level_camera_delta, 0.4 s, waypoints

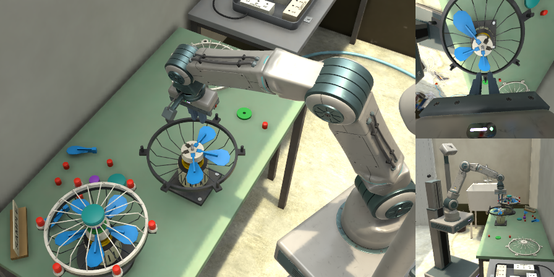R -25 956 859, 11 97 20, -88 0 48, 13. Base. Camera 1199, 0 77 64, 100 0 0

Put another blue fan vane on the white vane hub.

R499501499501500500500 B524502578
